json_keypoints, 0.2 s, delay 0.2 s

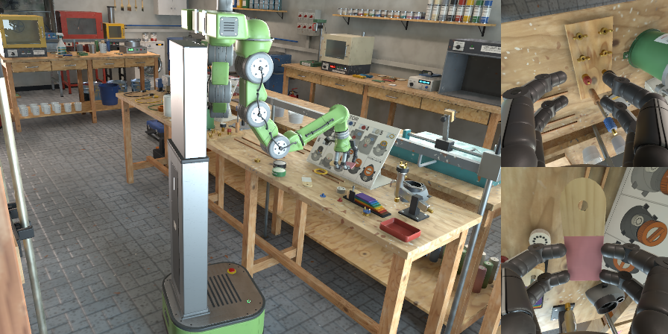R 562 -176 926, 33 2 -94, 81 50 29, 37, tips 19 -27 131, 18 26 130, -18 26 130, -18 -27 130. L 214 609 1020, 10 29 -95, -8 95 29, 44, tips 18 30 146, 18 -30 146, -18 -30 147, -18 30 146. Base. Camera -494 -1611 1574, 35 86 -37, 93 -36 5
{"right": {"points": [522.6, -178.7, 1039.3, 538.5, -190.8, 917.6, 585.1, -161.8, 934.3], "thumb": [19.2, -27.1, 130.5], "index": [18.4, 26.3, 130.2], "middle": [-18.4, 26.0, 130.5], "ring": [-18.4, -26.7, 130.4]}, "left": {"points": [202.6, 574.2, 1133.9, 211.6, 640.0, 1028.9, 216.9, 578.8, 1010.7], "thumb": [18.4, 29.9, 146.3], "index": [18.4, -30.1, 146.4], "middle": [-18.4, -30.0, 146.5], "ring": [-18.4, 30.1, 146.4]}, "base": [0.0, 0.0, 0.000]}

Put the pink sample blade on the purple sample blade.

{"right": {"points": [525.9, -279.8, 1023.7, 536.1, -292.6, 903.0, 574.7, -277.6, 912.1], "thumb": [18.9, -15.6, 125.1], "index": [18.4, 7.2, 121.2], "middle": [-18.4, 7.0, 121.5], "ring": [-18.4, -7.7, 121.5]}, "left": {"points": [202.5, 574.4, 1133.8, 211.5, 640.3, 1028.9, 216.9, 579.0, 1010.5], "thumb": [18.4, 29.7, 146.3], "index": [18.4, -30.2, 146.3], "middle": [-18.4, -30.7, 146.9], "ring": [-18.4, 30.3, 146.4]}, "base": [-0.2, 0.1, -0.001]}
